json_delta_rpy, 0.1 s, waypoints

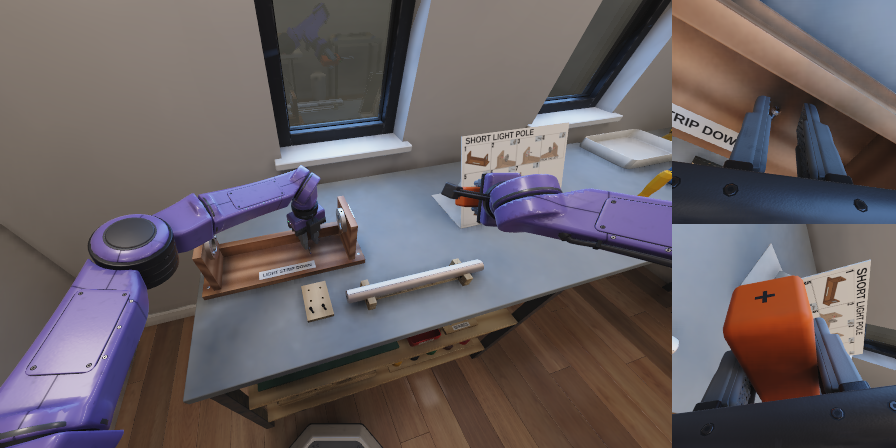R 559 -323 267, 79 -26 -55, 57 0 82, 46. L 614 80 50, 2 -1 -100, 59 -81 2, 26. Base. Head 0 45. Camera 132 0 605, 71 0 -71, 0 -100 0

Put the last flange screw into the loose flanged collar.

{"right": {"position": {"x": -1.4, "y": 0.6, "z": 1.7}, "rotation": {"roll": -0.1, "pitch": 0.0, "yaw": 0.0}, "grip": 0.39}, "left": {"position": {"x": 2.6, "y": 4.6, "z": -0.5}, "rotation": {"roll": 0.4, "pitch": 0.6, "yaw": -17.0}, "grip": 0.28}, "base": {"forward": 0.0, "left": 0.0, "turn_left": -0.1}, "head": {"pan": -0.3, "tilt": 0.1}}
